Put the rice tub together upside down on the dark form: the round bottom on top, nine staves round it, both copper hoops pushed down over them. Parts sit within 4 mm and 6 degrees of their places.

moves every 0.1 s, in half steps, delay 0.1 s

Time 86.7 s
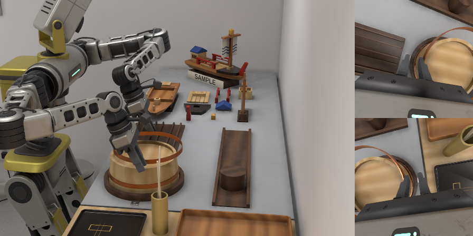C522 R471673590541591498491502400023e394622543 L475673654541591495494497400023e481611722

R493506512 L490504492
hold
L497498490
R498498510504496500500
hold
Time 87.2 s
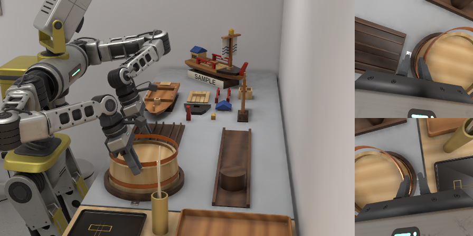C522 R469674590541591499492502400023e393622543 L474674654541591495494497400023e481612721

hold
hold
R499500513 L499498493
R499504513 L497500492
R498510514 L496508494
R498518514 L496516494
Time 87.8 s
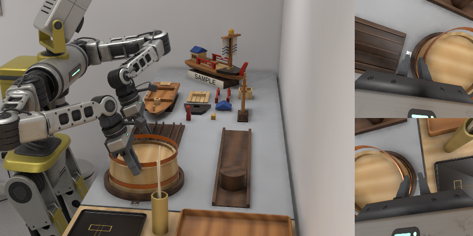C522 R469675590541591499492503400023e393622543 L474675654541591495494497400023e481612721

R499526513 L499524493
R499530513 L499528491
R499528513 L499526491
R499522513 L497522490
R500514511 L497514492
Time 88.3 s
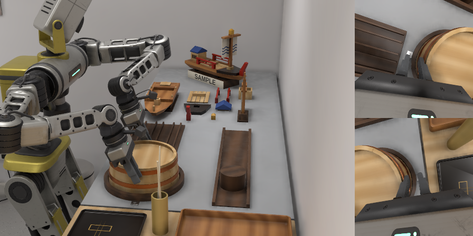C522 R469682590541591499492502400023e393623543 L474682654541591495494497400023e481617721

R500508511 L497506490
L499504491497502501500
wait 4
R500502511 L499502491
R498500510 L499498493
R499498504 L498498499e500494504
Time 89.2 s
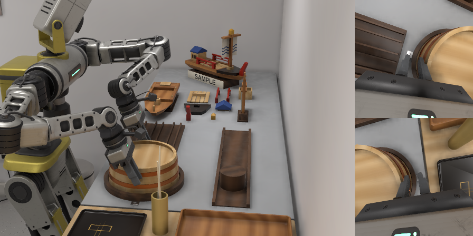C522 R469683590541591499492503400023e393624543 L474683654541591495494497400023e481617721

R498498495 L500496506e500492511
R498498488 L500496515e500492517
R499492482 L499492519
R497474486 L498474514
R492450493 L494450509
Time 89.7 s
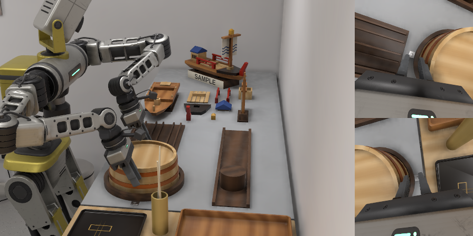C522 R469681587541591501493504400025e389623543 L473681657540591494493496400025e481614725

R478424491 L480426511
R465410486500500500540 L467410519500500500540
R457422483500500500540 L461420523500500500540
R459446484499500502540 L463444522500500500540
R470472488499500502540 L474472516502500501540
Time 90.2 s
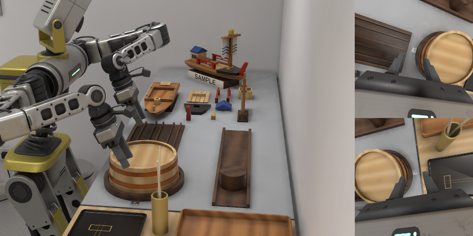C522 R462662584542591501493504400061e380623543 L467662661540591493493495400064e479605728

R483490493500500500540 L485492509502500501534
R493498497 L492500503
R498500499 L497500501
hold
hold
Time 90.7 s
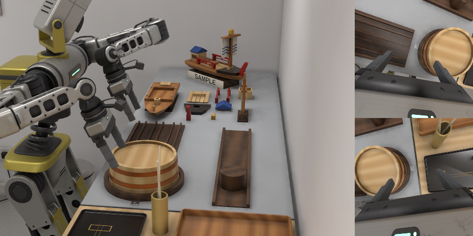C522 R457658582541591501493504400110e375624544 L463658664540591493492496400110e479602728

hold
hold
hold
hold
hold
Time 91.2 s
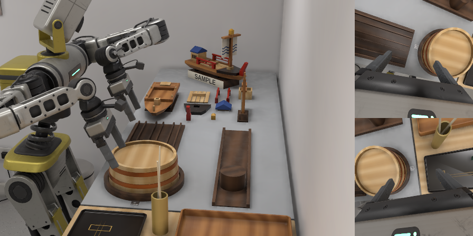C522 R457659582541591501493504400110e375624544 L463659664540591493493496400110e479602728

hold
hold
hold
hold
hold
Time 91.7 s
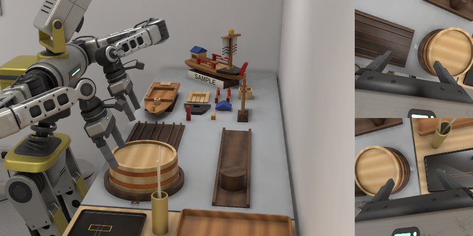C522 R457659582541591501493504400110e375624544 L463659664540591493493496400110e479602728

done
